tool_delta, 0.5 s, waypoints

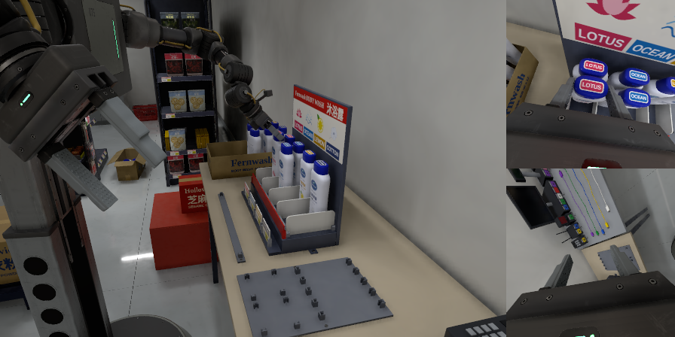R -130 133 306, 64 77 -8, -76 64 10, 70. L 86 350 1185, 67 73 15, 22 0 -98, 57. Base. Camera 607, -1 38 93, 100 1 0

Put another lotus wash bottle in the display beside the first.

R500500500 L486500512500500500491 B500500500
